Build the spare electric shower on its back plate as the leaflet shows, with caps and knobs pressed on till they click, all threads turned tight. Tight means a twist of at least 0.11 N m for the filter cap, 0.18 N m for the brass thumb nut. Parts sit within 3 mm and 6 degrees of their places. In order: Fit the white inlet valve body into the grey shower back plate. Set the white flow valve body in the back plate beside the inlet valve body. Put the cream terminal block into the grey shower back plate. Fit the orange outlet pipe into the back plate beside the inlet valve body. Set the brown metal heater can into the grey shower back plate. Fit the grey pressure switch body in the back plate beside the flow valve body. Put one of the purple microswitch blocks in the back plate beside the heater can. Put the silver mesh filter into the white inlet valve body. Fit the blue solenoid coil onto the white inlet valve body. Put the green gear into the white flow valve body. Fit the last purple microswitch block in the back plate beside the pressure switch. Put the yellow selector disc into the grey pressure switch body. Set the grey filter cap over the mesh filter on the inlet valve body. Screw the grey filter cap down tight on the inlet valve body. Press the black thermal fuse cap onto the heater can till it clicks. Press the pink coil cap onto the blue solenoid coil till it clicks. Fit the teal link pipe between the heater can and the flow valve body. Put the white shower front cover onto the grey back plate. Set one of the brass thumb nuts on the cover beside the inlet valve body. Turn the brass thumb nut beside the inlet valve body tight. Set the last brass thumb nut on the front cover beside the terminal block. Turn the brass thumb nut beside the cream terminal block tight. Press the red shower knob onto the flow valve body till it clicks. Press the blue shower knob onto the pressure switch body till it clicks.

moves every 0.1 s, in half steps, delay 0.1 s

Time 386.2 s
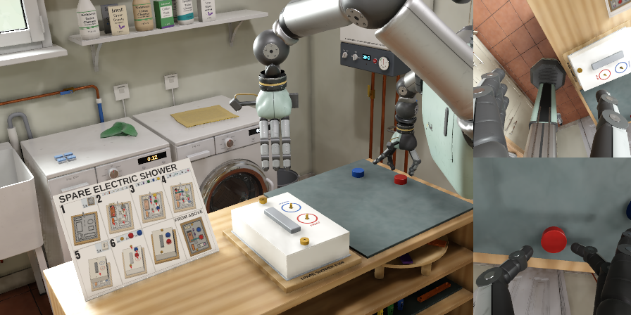C523 R634712705498600501430498571055t500463645i523599633m500535647r477601631e666590656 L513618536500600500504500600126t500576645i523426647m500426647r477426647e552530470

hold
R501498497
R501500497500502500500
R501506502
R502512506
R501516504
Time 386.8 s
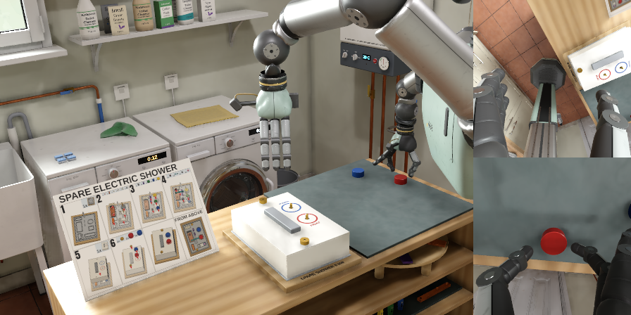C523 R634714705498600501430498572055t500463645i523599633m500535647r477601631e665591656 L514618536500600500504500600126t500576645i523426647m500426647r477426647e552530470

R500518500
R501518497
R501516497t500502500m500498500r500502498
R501508497t500505500m500495500
Rt500509500m500491500
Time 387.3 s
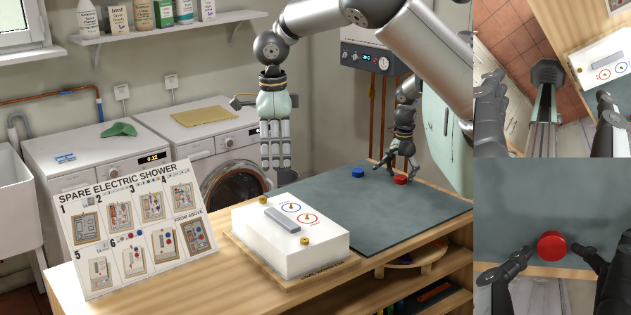C523 R634719706498600501430498572055t500463645i523599633m500535647r477601631e663594658 L513618536500600500504500600126t500576645i523426647m500426647r477426647e552530470

Rt500505500m500495500
Rt500505500m500495500
Rt500503499m500495499
Rt500511497i500501499m500482495r500499500
Rt500519494i500498501m500471489r500497503
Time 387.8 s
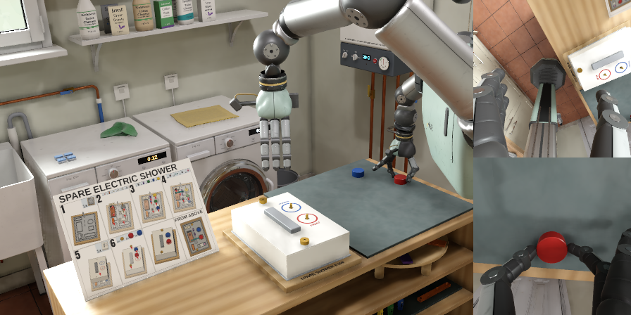C523 R634720706498600501430498572043t500468645i523599633m500529647r477600631e663594658 L514618536500600500504500600126t500576645i523426647m500426647r477426647e552530470

R501494497t500521493i500495504m500468487r500494505
R498476494500496500500t500522493i500495504m500468488r500494504
R493458486500490500500i500496503r500494504
R469452462500474500500r500495503e518472491
R446454441500458500500i500498501r500493504
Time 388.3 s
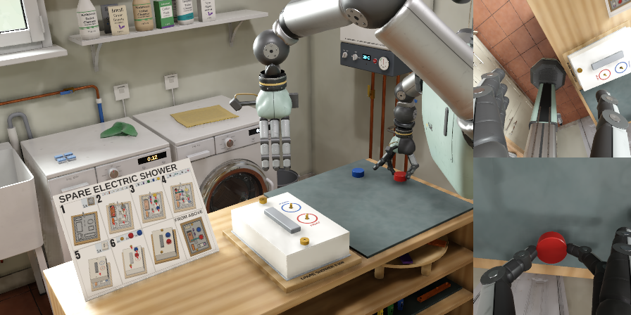C523 R633716705498600501429498570039t500470644i523592638m500527646r477593637e664591657 L513618536500600500504500600126t500576645i523426647m500426647r477426647e552530470

R430462426502446499500
R422470416502438499500i500499501r500493504
R417474414499434498500i500497502r500493503
R417474414497434499500e472488517
R417476414498436501500i500498501r500495502e472496517
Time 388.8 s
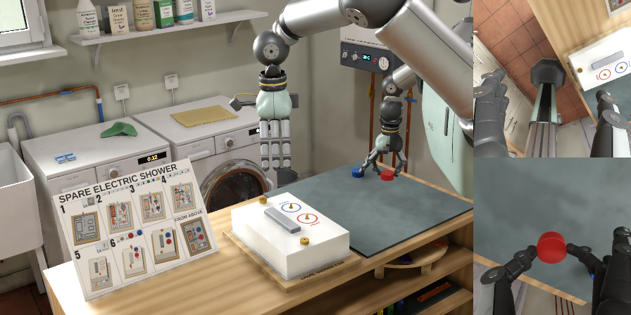C523 R614706685498600501403498525039t500470644i523589640m500527646r477583643e664583657 L513618536500600500504500600126t500576645i523426647m500426647r477426647e552530470

R419476415500438500500e463502520
R420476412500436500500i500499500r500498501e453506524
R419474413500434500500i500498501e440512527
R419476413500434500500i500497502e434516529
R418478411497434499500i500496502e419526530
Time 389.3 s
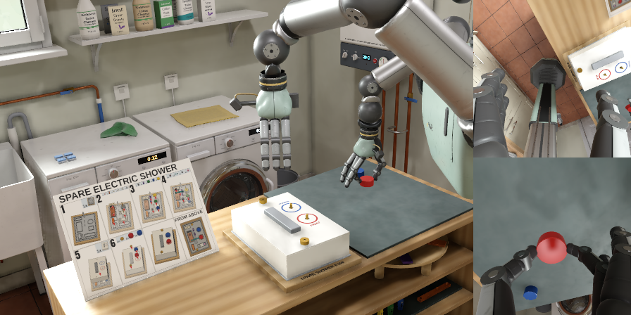C523 R592699662499600500406499465039t500470644i523586642m500527646r477578645e653584662 L514618536500600500504500600126t500576645i523426647m500426647r477426647e552530470

R415476414498436501500
R419476413500436500500
R419476413500436500500i500498501
R419476413498436501500
R419476415498436501500
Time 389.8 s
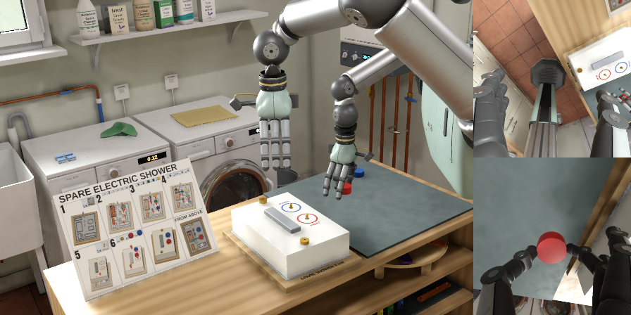C523 R571694640499600499439499420039t500470644i523581644m500527646r477578645e629591669 L513618536500600500504500600126t500576645i523426647m500426647r477426647e552530470

R419476413498434501500
R422480416500438500500
R425482419500442500500e380516476
R432488427499448503500e393508469
R445496439499456503500e415496472
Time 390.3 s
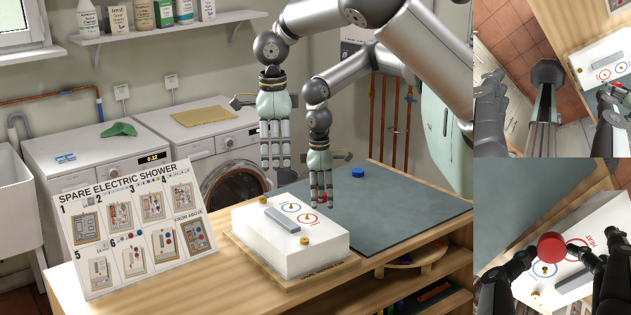C523 R547688616501600497500497400039t500470644i523580644m500527646r477578645e596597666 L513618536500600500504500600126t500576645i523426647m500426647r477426647e552530470

R468510461500472500500e440496477
R483518478500484500500e462494484
R497516493e482496492
hold
R504498499
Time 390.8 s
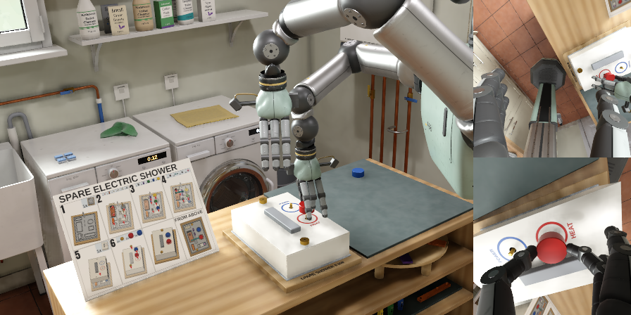C523 R538691606501600497525497403039t500470644i523580645m500527646r477578645e582596661 L513618536500600500504500600126t500576645i523426647m500426647r477426647e552530470

hold
hold
R501498497
R499498498
R499498496
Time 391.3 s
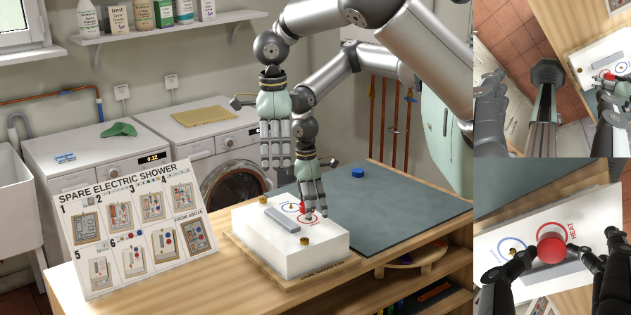C523 R538691606501600497524497403039t500470644i523580645m500527646r477578645e582596661 L513618536500600500504500600126t500576645i523426647m500426647r477426647e552530470

hold
hold
hold
R506504498501498502500
R507510497
R506510498
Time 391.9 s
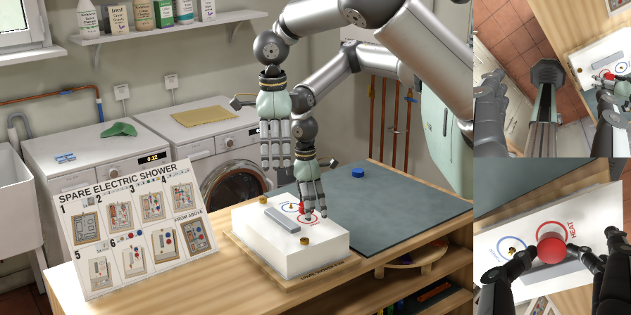C523 R538692606501600497525497403039t500470644i523580645m500527646r477578645e582596661 L513618536500600500504500600126t500576645i523426647m500426647r477426647e552530470

R504506499
R504506499
R501506497
R501504497
R504504499
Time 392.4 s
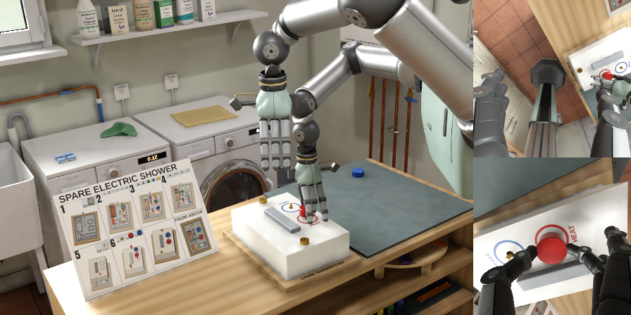C523 R538694606500600497525497403039t500470644i523580645m500527646r477578645e582598661 L513618536500600500504500600126t500576645i523426647m500426647r477426647e552530470

R504502499
hold
hold
R501502497502500499500t500532487m500455476r500501500
R500508496503500497500t500540481m500446465
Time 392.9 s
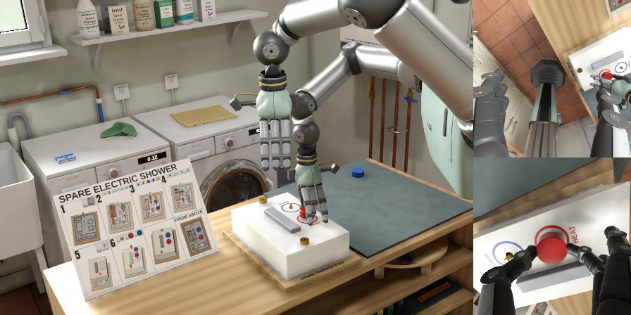C523 R539695606500600497525497403039t500470644i523580645m500527646r477578645e582598661 L513618536500600500504500600126t500576645i523426647m500426647r477426647e552530470

R501508497t500540480m500445463
R501506497t500540480r500499500
R502506499
R503508497
R503512497
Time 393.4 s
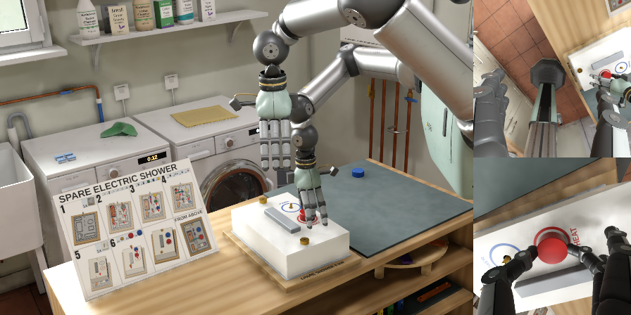C523 R538698606502600498525498403038t500472644i523580645m500527646r477578645e580599660 L513618536500600500504500600126t500576645i523426647m500426647r477426647e552530470

R501518497
R502524499
R504530499
hold
hold
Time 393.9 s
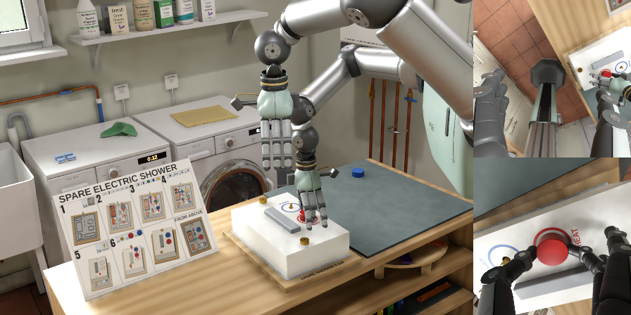C523 R538699606501600498525498403037t500472643i523580645m500527645r477578645e580600660 L514618536499600500504500600126t500576645i523426647m500426647r477426647e552530470

R504518499
hold
L502498499
R504512499
R504508499
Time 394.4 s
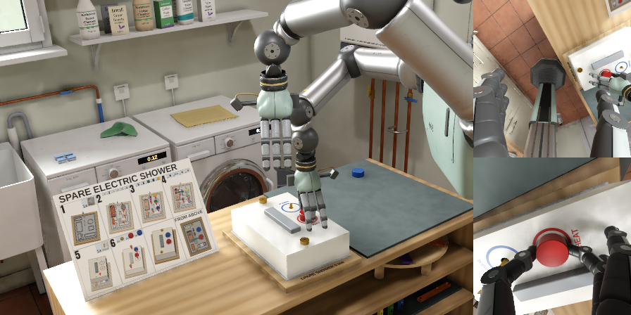C523 R538700606501600498525498403036t500472643i523580645m500526645r477578645e580600660 L514618536500600500504500600126t500576645i523426647m500426647r477426647e552530470

R504504499
R504502499t500531487m500455477
Rt500511497m500483495
R503502497t500499500m500499500
Rm500499500
Rt500499500m500499500
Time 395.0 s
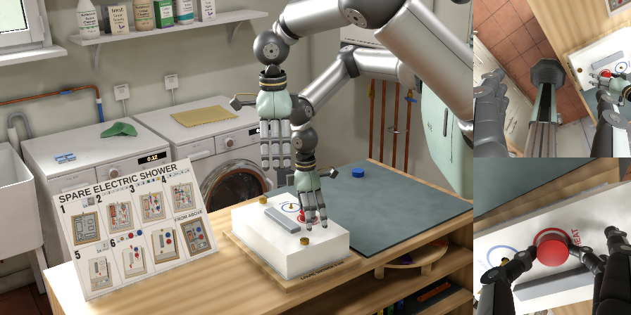C523 R538699606502600498525497403039t500471643i523580645m500528645r477578645e580600660 L514618536500600500504500600126t500576645i523426647m500426647r477426647e552530470

R504500499m500499500
Rt500498500i500501499m500502500r500502499
Rt500494501i500508495m500506501r500509495
Rt500492501i500514492m500507501r500514493
Rt500494501i500514492r500518489
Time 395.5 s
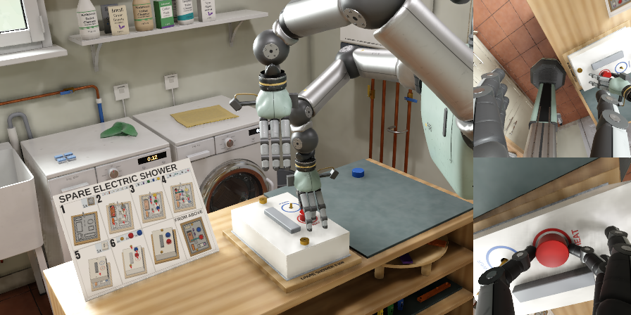C523 R538700606502600498525498403045t500468644i523582643m500531646r477580644e580600660 L513618536500600500504500600126t500576645i523426647m500426647r477426647e552530470

Rt500497501i500513491m500502501r500514491
Rr500511492
R501494497
R501474497i500504497r500504497
R506452504500498500500i500504496
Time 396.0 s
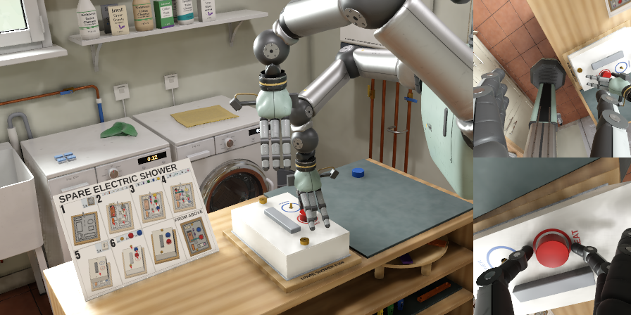C523 R538699606502600498525498403055t500463645i523598633m500536647r477601631e580600660 L514618536500600500504500600126t500576645i523426647m500426647r477426647e552530470

R522448537500488500500i500504496r500501499
R540456573500478500500m500501500
R553480598500472500500
R561500612500468500500
R561512612500468500500
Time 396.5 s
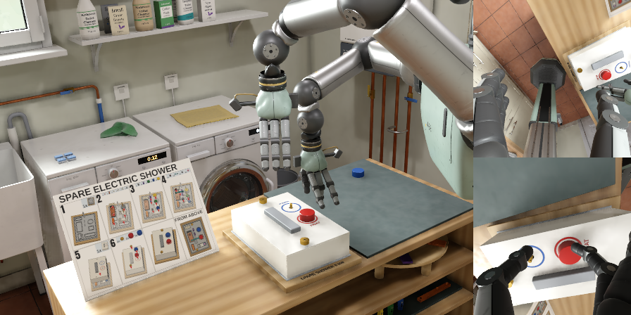C523 R545689620502600498539498408055t500463645i523602629m500536647r477601630e597595667 L514618536500600500504500600126t500576645i523426647m500426647r477426647e552530470

R559514613500468500500
R558516611500466500500
R560516610500466500500
R560516610500468500500e575498496 Le498502507
R561516614501468502500
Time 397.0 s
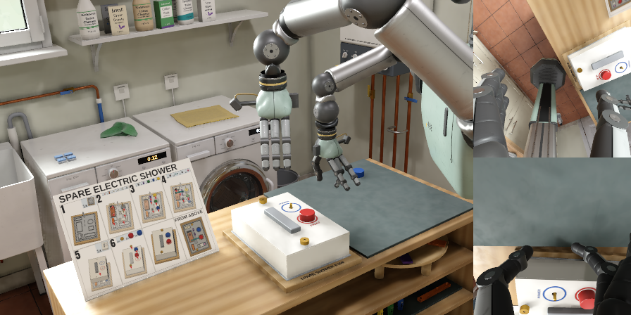C523 R561693652502600497565497424056t500463645i523602629m500536647r477601630e625592669 L513618536500600500504500600126t500576645i523426647m500426647r477426647e552530470

R561516612501466502500
R563516613502466499500
R561516612500466500500
R561516612501466502500e514498497
R561516614501466502500e501500497
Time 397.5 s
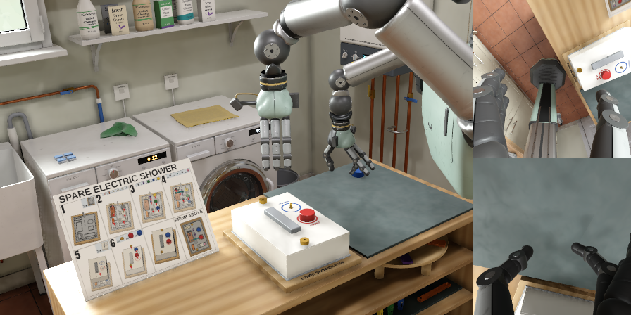C523 R577698683502600497585497447056t500463645i523602629m500536647r477601630e638591667 L514618536500600500504500600126t500576645i523426647m500426647r477426647e552530470

R561516614503466501500e488502502
R559518608502468499500
R558520604502470499500
R549526593500472500500
R541532575501478502500
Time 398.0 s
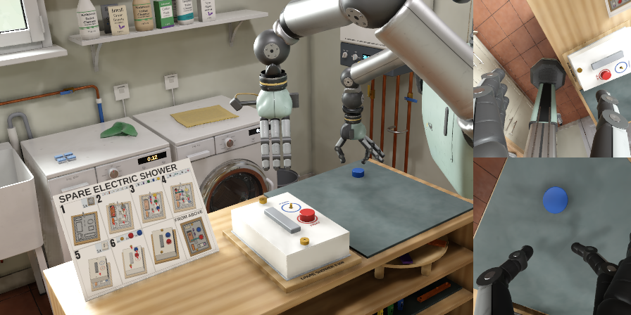C523 R591703711502600498596497472056t500463645i523602629m500536647r477601630e634591668 L514618536499600500504500600126t500576645i523426647m500426647r477426647e552530469

R525534544503486501500
R514530520
R506518504502498499500
hold
hold
